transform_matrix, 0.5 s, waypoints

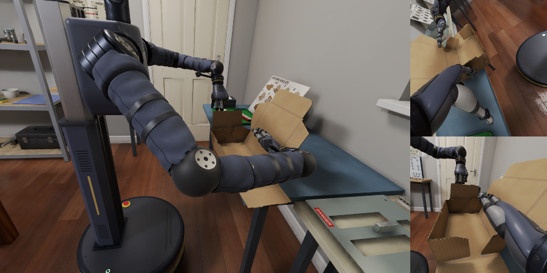R 506 -161 826, -36 60 -72, 40 79 46, 30, tips 56 103 74, 27 143 97, 4 154 102, -18 145 97, -40 123 85. L 437 203 866, -1 12 -99, -9 99 12, 96, tips 15 13 123, 23 -106 124, 6 -106 125, -10 -40 66, -22 -39 60. Base. Camera 209 -732 1182, 17 88 -44, 98 -16 6
right matrix: -0.844 0.401 -0.356 0.506 0.126 0.794 0.595 -0.161 0.522 0.457 -0.720 0.826; gripper: 0.030; thumb: 0.056 0.103 0.074; index: 0.027 0.143 0.097; middle: 0.004 0.154 0.102; ring: -0.018 0.145 0.097; little: -0.040 0.123 0.085
left matrix: -0.996 -0.093 -0.011 0.437 -0.094 0.988 0.124 0.203 -0.001 0.124 -0.992 0.866; gripper: 0.096; thumb: 0.015 0.013 0.123; index: 0.023 -0.106 0.124; middle: 0.006 -0.106 0.125; ring: -0.010 -0.040 0.066; little: -0.022 -0.039 0.060
base: 0.000 0.000 0.000

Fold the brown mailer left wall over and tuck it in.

right matrix: -0.894 0.345 -0.287 0.487 0.116 0.795 0.596 -0.160 0.434 0.499 -0.750 0.779; index: 0.026 0.144 0.097; middle: 0.005 0.153 0.102; little: -0.040 0.122 0.087
left matrix: -0.996 -0.093 -0.011 0.437 -0.094 0.988 0.124 0.203 -0.001 0.125 -0.992 0.866; index: 0.023 -0.106 0.125; middle: 0.006 -0.107 0.126; ring: -0.010 -0.040 0.067; little: -0.021 -0.039 0.059
